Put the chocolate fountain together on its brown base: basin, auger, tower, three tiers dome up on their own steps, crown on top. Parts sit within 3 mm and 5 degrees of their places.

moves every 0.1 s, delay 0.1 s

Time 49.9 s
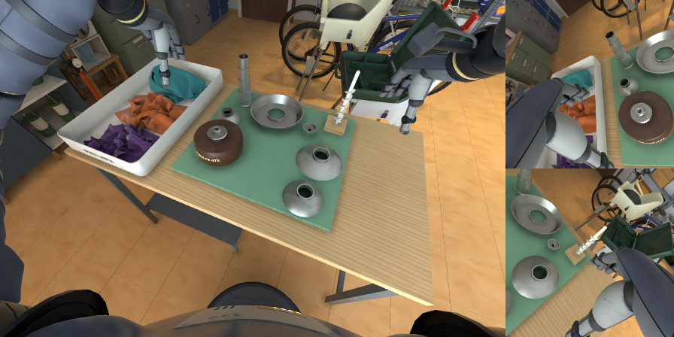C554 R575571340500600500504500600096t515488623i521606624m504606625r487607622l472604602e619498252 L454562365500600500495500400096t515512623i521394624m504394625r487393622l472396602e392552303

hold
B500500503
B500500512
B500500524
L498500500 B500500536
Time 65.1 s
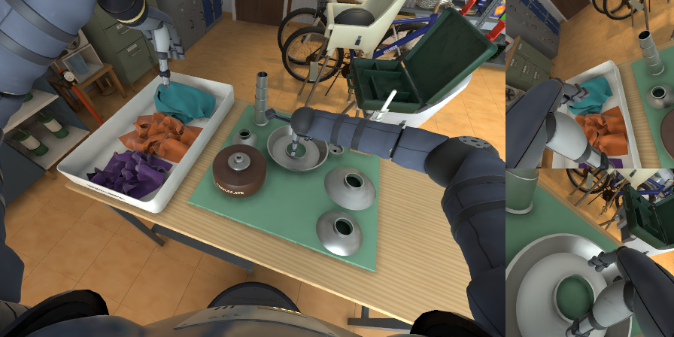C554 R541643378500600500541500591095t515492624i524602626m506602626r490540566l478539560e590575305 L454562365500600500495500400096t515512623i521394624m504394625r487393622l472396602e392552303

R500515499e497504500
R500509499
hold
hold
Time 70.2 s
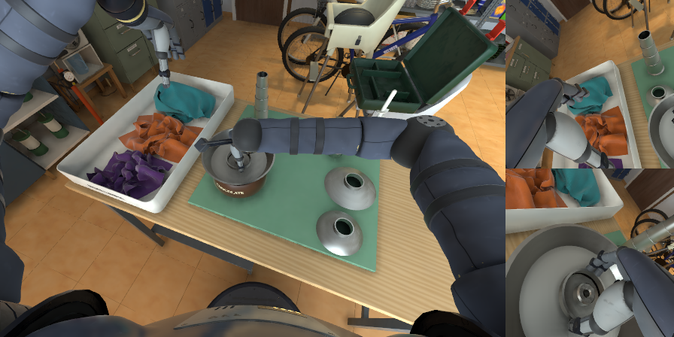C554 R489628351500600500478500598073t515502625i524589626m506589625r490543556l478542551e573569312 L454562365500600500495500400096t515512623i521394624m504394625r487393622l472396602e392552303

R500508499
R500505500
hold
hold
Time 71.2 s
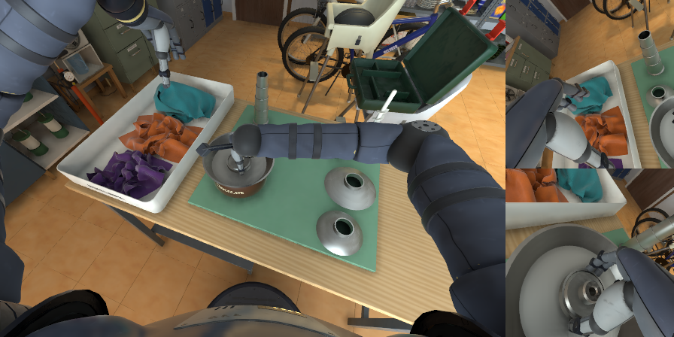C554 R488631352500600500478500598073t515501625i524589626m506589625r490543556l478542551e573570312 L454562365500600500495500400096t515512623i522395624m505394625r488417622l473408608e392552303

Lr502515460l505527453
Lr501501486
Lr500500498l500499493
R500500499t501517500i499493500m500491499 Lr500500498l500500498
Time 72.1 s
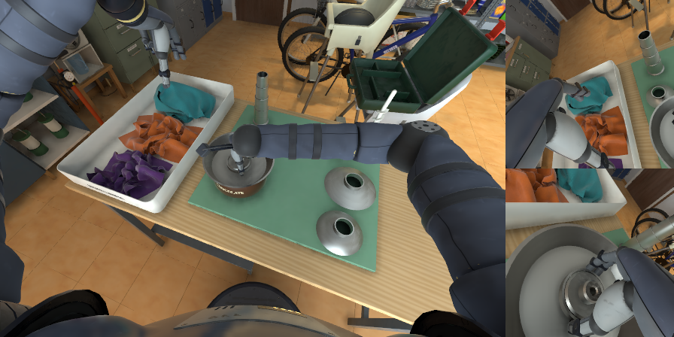C554 R488631351500600500478500598079t515498624i524592625m506592625r490543556l478542551e573570312 L454562365500600500495500400096t515512623i523394624m506394625r490460566l479461560e392552303

Rt500492500i500510500m500510500r500498504l500498504
Rt500495500l500499503
Rt500497500r500498507l501498506
hold
R500498500l500500503 L500501501
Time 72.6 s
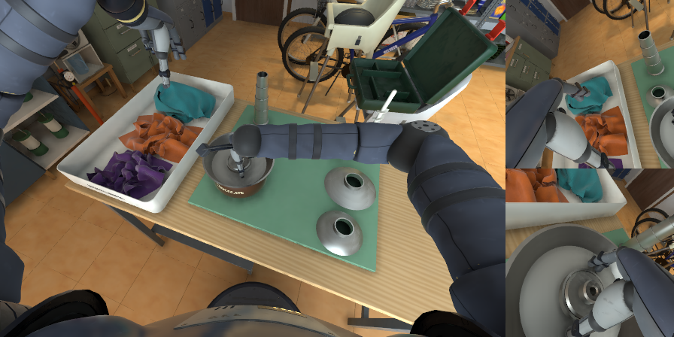C554 R488631351500600500478500598095t515492624i524602625m506602625r490541561l478540556e573570312 L454562365500600500495500400096t515512623i523394624m506394625r490460566l479461560e392552303

R500488500r500500502l500500502 L503505505501499496500
R501477500r500500502l500500502e502485503 L506511510501498492500
R503471501 L508517516501496488500
R507469502500501500500r500500502 L511522521502496484500
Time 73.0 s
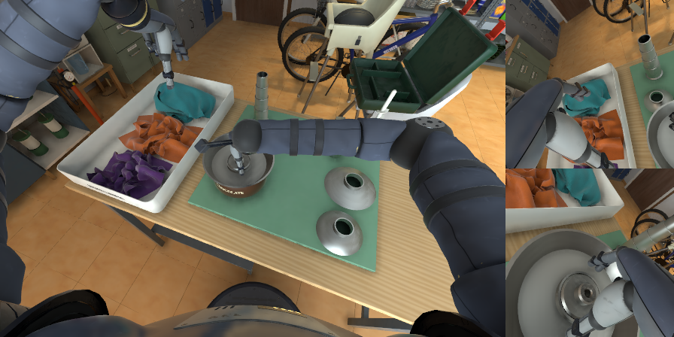C554 R489624352500600500478500598095t515492624i524602625m506602625r490540565l478539559e574566313 L456566368508600501498501400096t515512623i523394624m506394625r490460566l479461560e392556303

R519474506499504500500 L513525523503496483500
R531480509499507500500 L512525523503495483500
R541482512500509500500e529487493 L513524522503495482500
R548482514500510500500e533486490 L513524522503495482500
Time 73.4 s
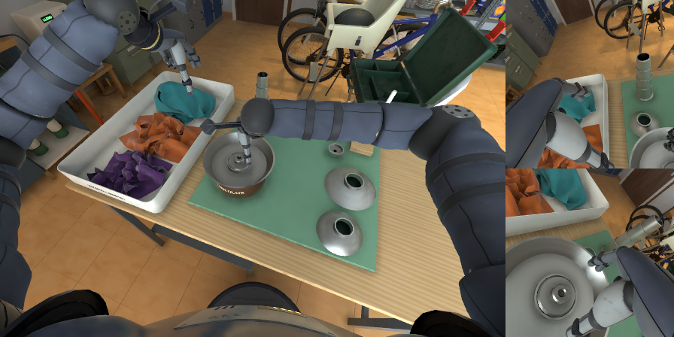C554 R496615354500600500484500599095t515492624i524602625m506602625r490540566l478539559e580562312 L462575377530595505504504400096t515512623i523394624m506394625r490460566l479461560e393564302

R550482515500510500500e532489488 L512524521503495482500
R549483514500510500500e532491486 L512524521503495483500
R550483514500510499500e528491486 L511524521503495483500
R550482515500511500500e527490485 L512524521503495482500
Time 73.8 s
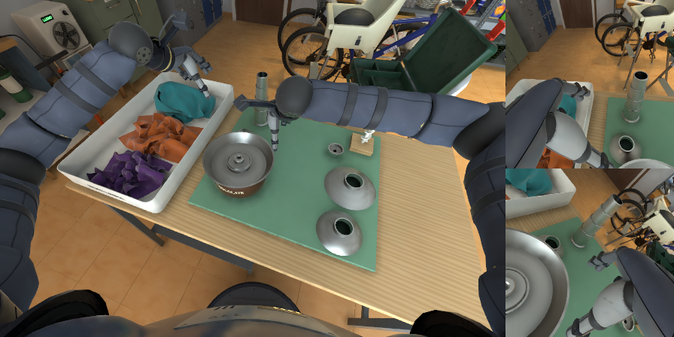C554 R517607360499600500499500600095t515492624i524602625m506602625r490540566l478539559e594557307 L468585387553584512513506401096t515512623i523394624m506394625r490460566l479461560e394574300

R550483515500511500500e525488485 L512525521503495482500
R549483514500510500500 L512525522503495483500
R549482515500510500500 L513525522503495483500
R550482515500511499500 L514525522503495482500
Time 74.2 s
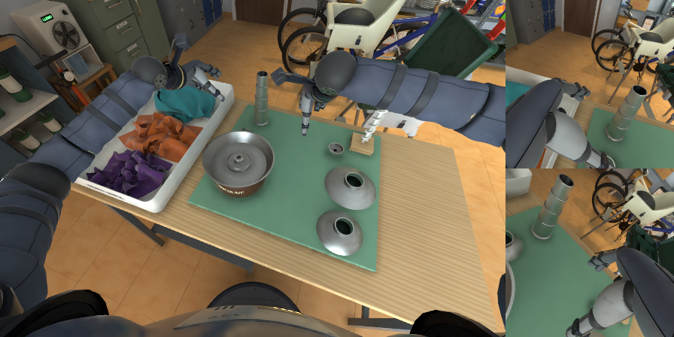C554 R542598367499600500517500599095t515492624i524602625m506602625r490540566l478539559e608551299 L475595398574564520522505403096t515512623i523394624m506394625r490460566l479461560e402587299

R550483514500511499500 L514526522502495482500
R549483514500511500500e514491487 L514526522502495483500e525515502
R549482515500511500500e512490489 L516525522503495484500
R549482515500510500500e511491489 L519523521503496486500
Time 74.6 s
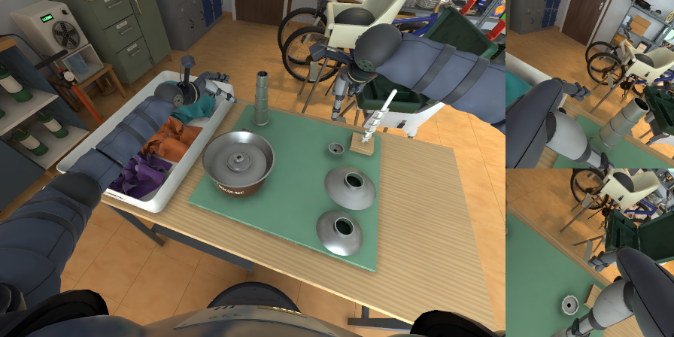C554 R561591373500600500531500595095t515492624i524602625m506602625r490540566l478539559e613549294 L480605407585545527529502404096t515512623i523394624m506394625r490460566l479461560e410594299

R550483514500510500500 L520517516501497491500
R550483514500511499500 L519509512501498496500
R549482514500511499500 L511502506
R548483514500510500500 L503501501500500500500
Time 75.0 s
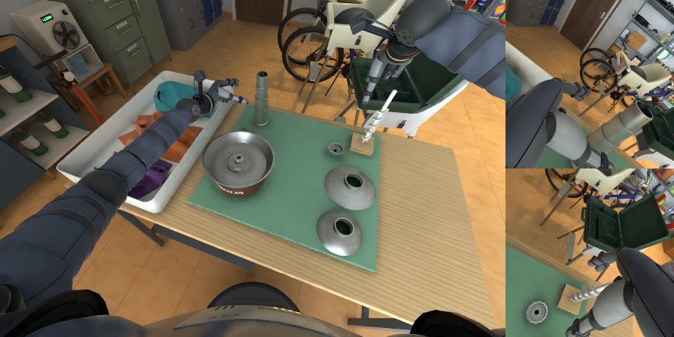C554 R582584380500600500546500589095t515492624i524602625m506602625r490540566l478539559e616546291 L489612414590531532533500406096t515512623i523394624m506394625r490460566l479461560e421596303

R543488512501509500500 L499500500
R535495510501508499500e500496500
R523505507500505499500e499497501
R511512504e500503500
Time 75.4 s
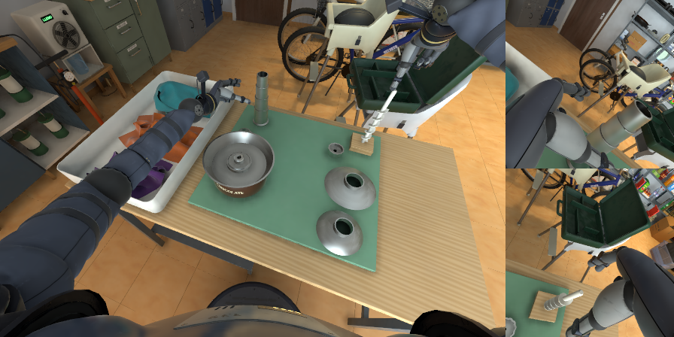C554 R603579386500600500559500581095t515492624i524602625m506602625r490540566l478539559e617544290 L490613415590531532533500406096t515512623i523394624m506394625r490460566l479461560e422596304

R504510501500501500500
hold
hold
hold
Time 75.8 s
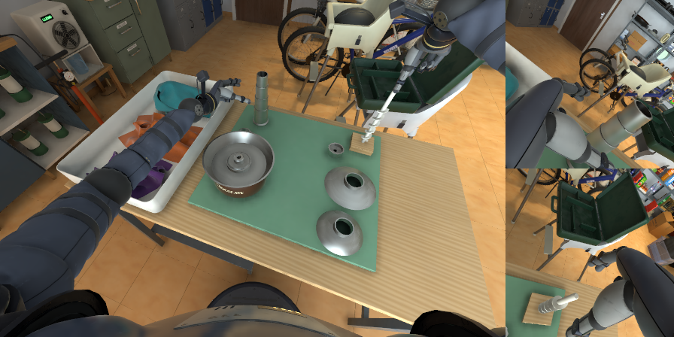C554 R604582386499600500560500580095t515492624i524602625m506602625r490540566l478539559e617545290 L490612415590531532533500406096t515512623i523394624m506394625r490460566l479461560e422596304

R500500500
R500501500t500504500i500496500m500496500 Lt500496501i501507501m500504500
R499508500t500512500i500488500m500488500 Lt500488501i501515501m500512500
R499516500m500488500 Lt500489501i500514501m500512500
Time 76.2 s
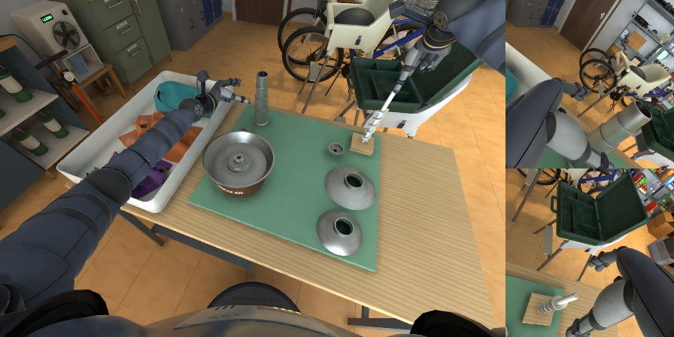C554 R604582386500600500560500580093t515493624i524601626m506601625r490540566l478539559e617545290 L490612415590531532533500406096t515511623i523396625m506395625r490460566l479461560e422596304

R500521500500500499500t500510500i500490500m500488500 Lt500487500i500511500m500512500
R500522500t500511500i500489500m500488500 Lt500488500i500504500m500512500
R499519500t500512500i500489500m500488500 Lt500494500i500504500m500505500
R500515499t500511500i500489500m500488500 Lt500495500i500504500m500505500
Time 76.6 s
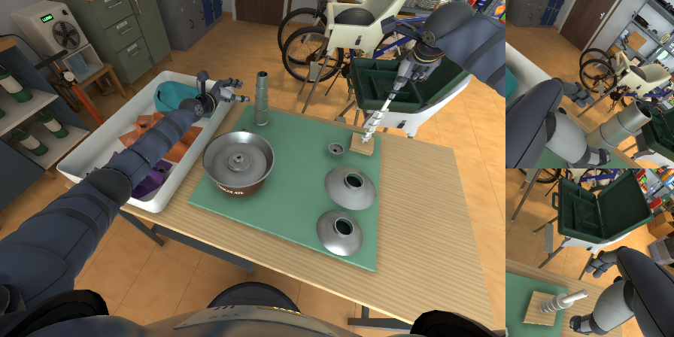C554 R604592386501600500559500580059t515509625i524584626m506583625r490540566l478539559e617549290 L490612415590531532533500406067t515494624i524412626m506412625r490460566l479461560e422596304

R500508499t500510500i500488500m500488500 Lt500494500i500503500
Rt500509500i500489500m500490500 Lt501481499i499508500m500508499r500500498l500499498
R499500500t500509500i500494500m500495500 Lt500494500i500503500m500503500r500500499l500499500
Rt500501499i500497499 Lt500505500i500499500m500499500r500500501
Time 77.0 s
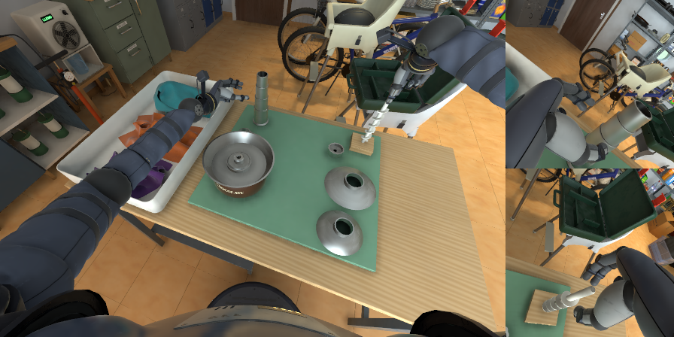C554 R604595386500600500559500580033t515521625i524570626m506569625r490540566l478539559e617550290 L490612415590531532533500406049t516482624i523418626m506418625r490460565l478461559e422596304

Rt501508498i499494498m500494498r500500498l501500499 Lr500500501
Rt500502500i500498500m500499500r499500500l501500500 Lm500498500
Rt501509499i500496500m500496499r500500499l500500499
Rt499501501i501498501m500497501r500500501l500500501
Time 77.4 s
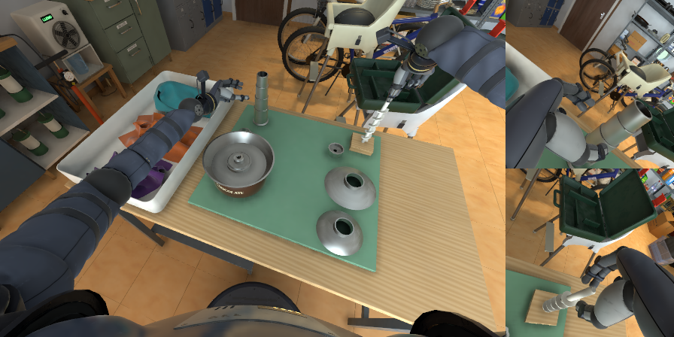C554 R604595386500600500559500580024t515527624i523566625m506566625r490540565l479539559e617550290 L490612415590531532533500406060t515490624i524416626m506416625r490460566l478460560e422596304

Rt499503500i500496500
Rt499502501i500496501m500496501
Rt500504500i500495500m500495500
Rt500504500i500495500m500495500
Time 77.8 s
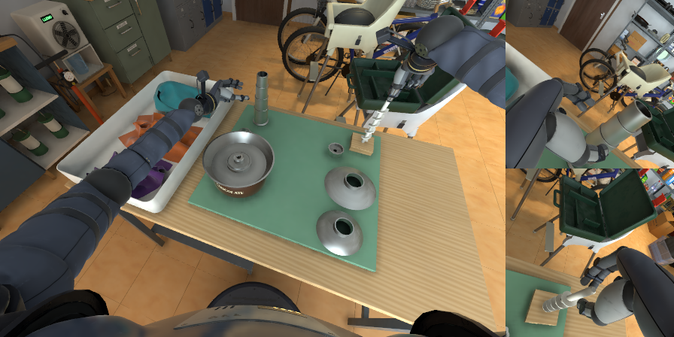C554 R604595386500600500559500580017t515530624i524562626m506562625r490540566l479539560e617550290 L490612415590531532533500406060t515491624i524416626m506416625r490460566l478460560e422596304

Rt500505500i500493500m500494500
Rm500495500
Rt500504500i500494500m500494500
Rt500502499i500497499m500499499
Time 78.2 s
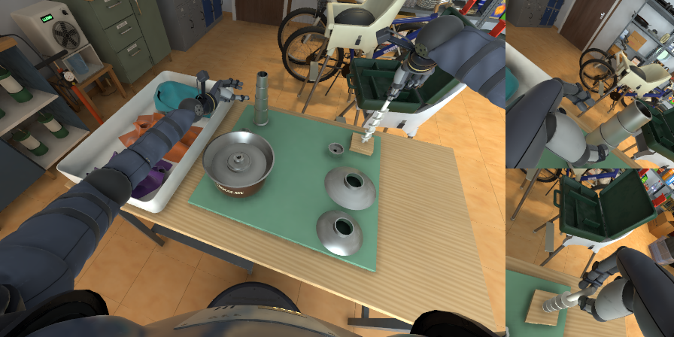C554 R604595386500600500559500580006t515534625i524555626m506556626r490540566l479539560e617550290 L490612415590531532533500406060t515491624i524416626m506416625r490460566l478460560e422596304

Rt501507498i499496498m500498498r500500499l500500499
Rt501512496i499496498m500496497r500500497l500500497
Rt502512496i498495498m499495497l501500497
R500494500i498494498m499494498r500500497
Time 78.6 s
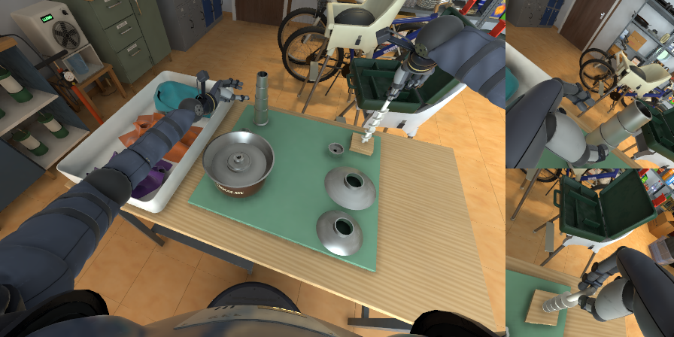C554 R604595386500600500559500580003t515536624i524554626m507555625r490540564l478539558e617550290 L490612415590531532533500406060t515491624i524416626m506416625r490460566l478460560e422596304

R500484500r500500497l501501498
R497478499t501511497l501500498
R492477497500499500500t500509497i499494498m500496498r500500497l500500498
R481480494500497500500t500508498i499495498m500497498r500500497l500500498e500488499
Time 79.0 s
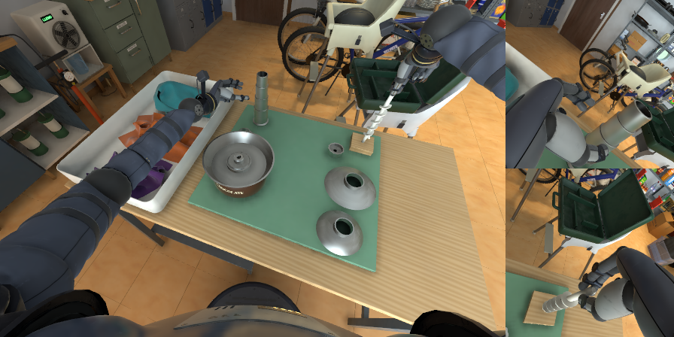C554 R603588386500600500559500580003t515536624i524554626m506554625r490540561l479540555e617547290 L490612415590531532533500406060t515491624i524416626m506416625r490460566l478460560e422596304

R467482490500495500500l500500498
R457484487500494500500r500501498l500501498
R452483485500493500500
R450483485500492500500t500509497m500496498r499501498l500501499
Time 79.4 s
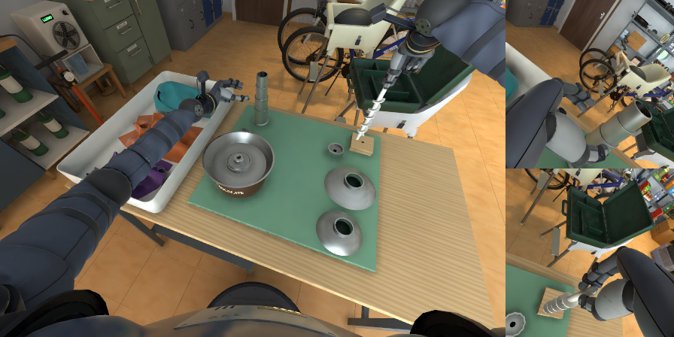C554 R588581381501600500553499585003t515536624i524554626m506555625r490541558l479540553e616544291 L490612415590531532533500406060t515491624i524416626m506416625r490460566l478460560e422596304

R449483485500492500500t500510497i499494498m500495498l500501499
R450483485499492500500r499501499e488488510
R450482485499493501500l500501499
R450482485500493501500t501511496m500494497r500502499
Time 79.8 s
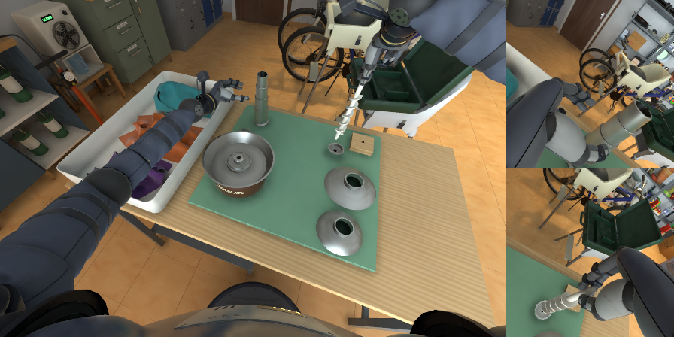C554 R569574375501600501544499590003t515536624i524553626m506555625r490541557l478541552e612541294 L490612415590531532533500406060t515491624i524416626m506416625r490460566l478460560e422596304

R450483485500492500500
R450483484499492500500
R449483484499492500500
R449483485500492500500e474487515
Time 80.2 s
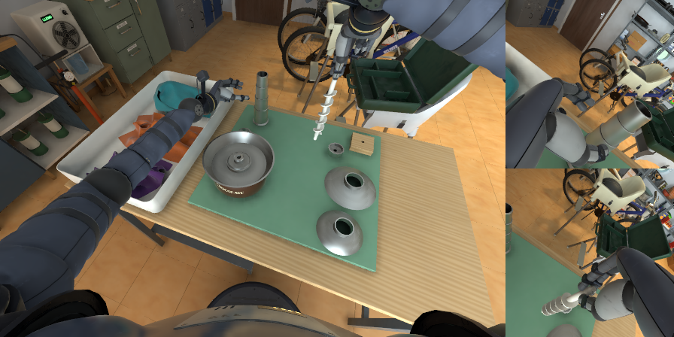C554 R544565368501600500532500595002t515537624i524553626m506555625r490543556l478542551e601536302 L490612415590531532533500406060t515491624i524416626m506416625r490460566l478460560e422596304

R449483485500492500500e472485514
R450485484500492500500e471486513
R449487484500491501500e470489512
R448489485500489501500e469491511
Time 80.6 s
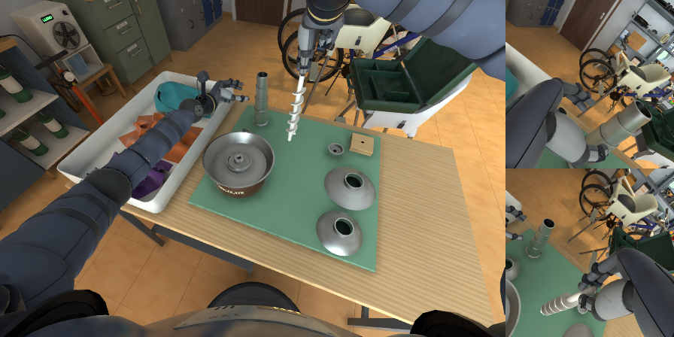C554 R525560362501600500522499598002t515537624i524553626m506555625r490543556l478542551e592532307 L490613415590531532533500406060t515491624i524416626m506416625r490460566l478460560e422596304

R448493485500487500500e468493510
R452498486500485500500
R458506487500484500500
R466513489500484501500
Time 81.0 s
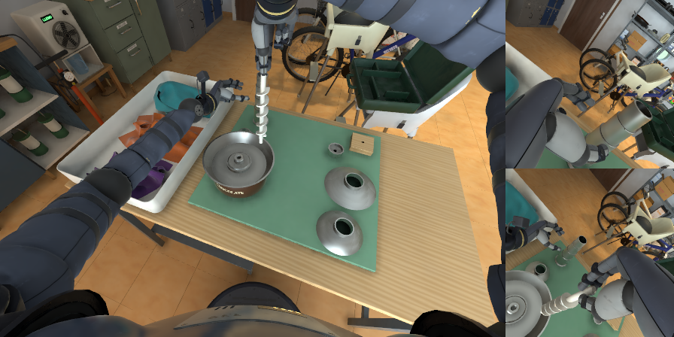C554 R501557355501600501499499600002t515537624i524553626m506555625r490543556l478542551e576529312 L490612415590531532533500406060t515491624i524416626m506416625r490460566l478460560e422596304

R472516491500485501500
R480518494500488500500
R489520497500493500500
R495517498
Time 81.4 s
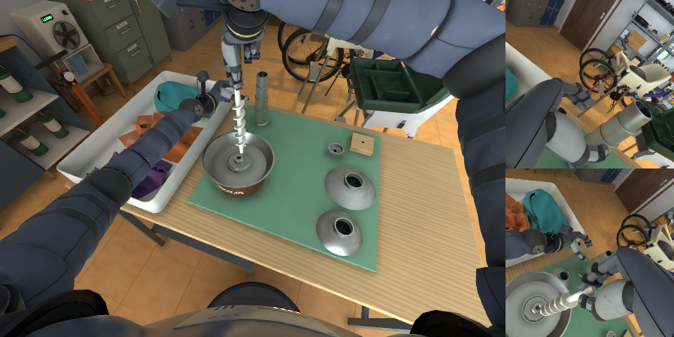C554 R490564351501600501480499598002t515537624i524553626m506555625r490543556l478542551e573534314 L490612415590531532533500406060t515491624i524416626m506416625r490460566l478460560e422596304

R499508499
hold
hold
hold
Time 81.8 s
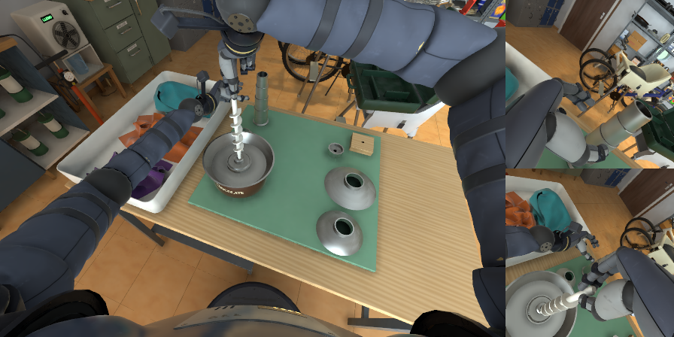C554 R489568351500600501479500598002t515537624i524553626m506555625r490543556l478542551e573535314 L490612415590531532533500406060t515491624i524416626m506416625r490460566l478460560e422596304

R500500500502499501500 L509501503
R500501500503499501500 L517503506
R501504500503500501500 L523503507
R501506500e504499499 L524503508
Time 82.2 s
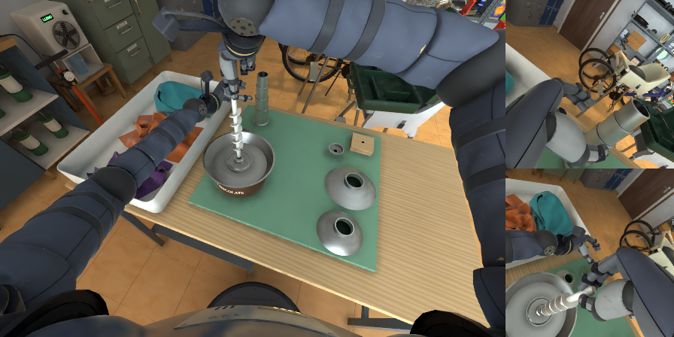C554 R489568351499600503478497597002t515537624i524553626m506555625r490543556l478542551e574536314 L494613416590531531533500406060t515491624i524416626m506416625r490460566l478460560e426595305

R500509499501500500500e502501500 L522503508
R500510500 L519503507
R500511500 L516504506
R500510500 L514503505
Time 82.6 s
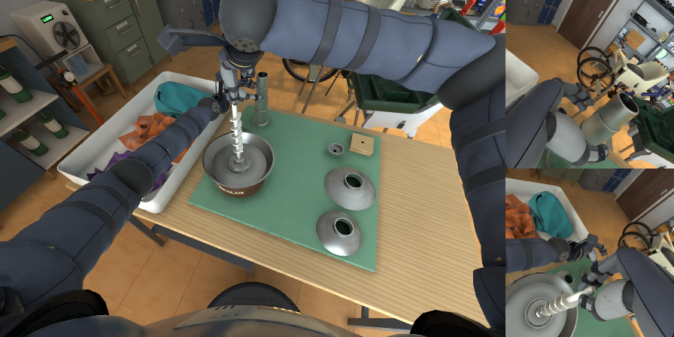C554 R489572351499600505478495597002t515537624i524553626m506555625r490543556l478542551e575537314 L503615419590531531533500406060t515491624i524416626m506416625r490460566l478460560e435593309

R500506499 L508501503
R500502499 L503500501
hold
hold
